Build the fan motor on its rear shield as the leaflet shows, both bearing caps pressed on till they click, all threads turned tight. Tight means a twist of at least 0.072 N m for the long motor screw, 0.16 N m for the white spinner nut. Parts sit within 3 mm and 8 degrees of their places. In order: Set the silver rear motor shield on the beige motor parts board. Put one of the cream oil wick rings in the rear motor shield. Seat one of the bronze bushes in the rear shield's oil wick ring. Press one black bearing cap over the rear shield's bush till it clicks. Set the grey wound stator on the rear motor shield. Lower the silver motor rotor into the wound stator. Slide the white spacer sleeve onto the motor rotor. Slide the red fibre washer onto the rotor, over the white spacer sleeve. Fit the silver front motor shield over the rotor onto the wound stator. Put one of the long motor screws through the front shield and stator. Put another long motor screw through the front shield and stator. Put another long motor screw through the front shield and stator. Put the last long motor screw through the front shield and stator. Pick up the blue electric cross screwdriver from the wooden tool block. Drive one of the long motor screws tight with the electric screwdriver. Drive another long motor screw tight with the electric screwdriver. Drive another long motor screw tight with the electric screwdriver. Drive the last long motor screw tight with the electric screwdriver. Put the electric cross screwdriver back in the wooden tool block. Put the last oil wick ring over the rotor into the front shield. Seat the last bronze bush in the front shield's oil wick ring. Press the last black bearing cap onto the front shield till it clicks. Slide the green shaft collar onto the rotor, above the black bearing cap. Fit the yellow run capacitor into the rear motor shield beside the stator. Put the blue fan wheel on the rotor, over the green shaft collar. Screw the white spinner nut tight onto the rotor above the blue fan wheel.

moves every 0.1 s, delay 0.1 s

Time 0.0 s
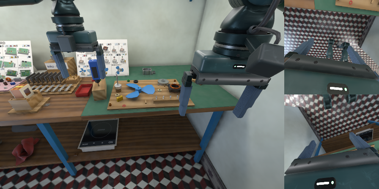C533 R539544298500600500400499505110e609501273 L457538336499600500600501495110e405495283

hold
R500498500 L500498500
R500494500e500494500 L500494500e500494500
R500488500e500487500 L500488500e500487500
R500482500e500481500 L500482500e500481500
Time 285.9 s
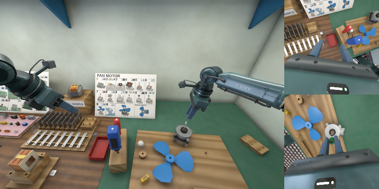C533 R558598354482598504521500598018e608542289 L437569335528586542584500445056e371530256

R500509500
hold
hold
hold
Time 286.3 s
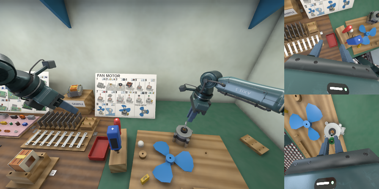C533 R558602354483598504521500598018e608544289 L437569335528586542584500445056e371530256

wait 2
R499500501
R498502501
R497503501
R496503501
R496502501
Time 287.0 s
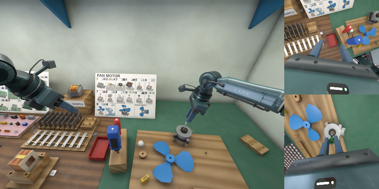C533 R558603354483598503521500598018e608544289 L437569335528586542584500445056e371530256

R496502501
R496503502
R496503502
R497503501
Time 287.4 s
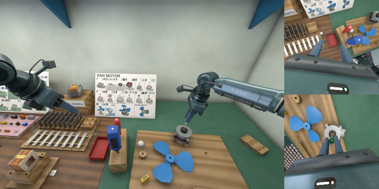C533 R556604355483598504521500598018e606545290 L437569335528586542584500445056e371530256

R500504500
R501505499
R501506500
R500505500
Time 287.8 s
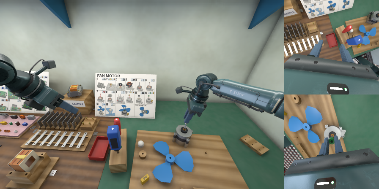C533 R555606355483598504521500598018e606545291 L437569335528586542584500445056e371530256

R499504500
R500504500
R500505500
R500505500
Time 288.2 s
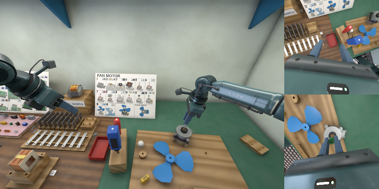C533 R555608355483598503521500598018e606546291 L437569335528586542584500445056e371530256

R500504500
R500500500
hold
hold
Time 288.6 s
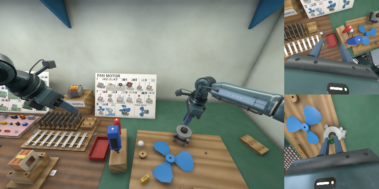C533 R555609355483598504521500598018e606547291 L437569335528586542584500445056e371530256

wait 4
R500501501503500499500
R500502501505500499500
R500502500502500503500
R500502500497500506500
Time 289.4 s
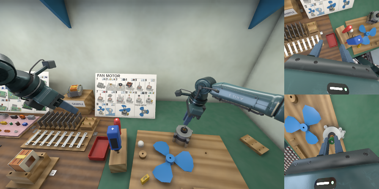C533 R555609355483598507521496598018e607547290 L437569335528586542584500445056e372530256

R500502499493500502500
R500502499493500497500
R500502499497500493500
R501502500502500493500
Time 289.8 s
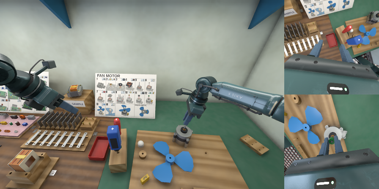C533 R555609355481598501521503598018e605547291 L437569335528586542584500445056e371530256

R500501500503500498500
R500500500502500503500
R500500500501500504500
hold
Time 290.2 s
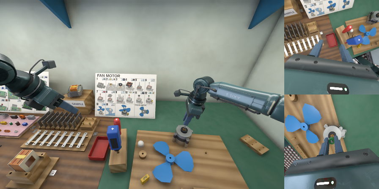C533 R555609355485599503521500598018e605547291 L437569335528586542584500445056e371530256

hold
hold
hold
R500505500
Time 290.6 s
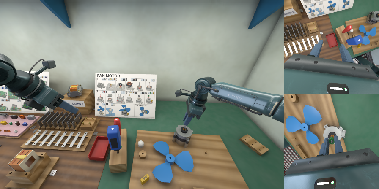C533 R555609355483598504521500598018e606547291 L437569335528586542584500445056e371530256

R500511500
R500517500
R500519500
R500517500
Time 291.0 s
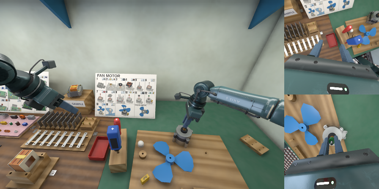C533 R555615355483598504521500598018e605549291 L437569335528586542584500445056e371530256

R500513500
R500507501
R500504500
hold
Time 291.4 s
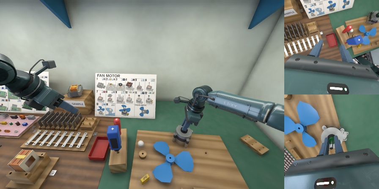C533 R555619355483598504521500598018e605551291 L437569335528586542584500445056e371530256

hold
R500500500500500500511
hold
hold
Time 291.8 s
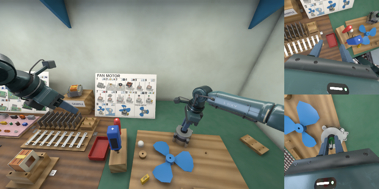C533 R555619355483598504521500598028e605552291 L437569335528586542584500445056e371530256

hold
R500498500
R500488500
R499475500
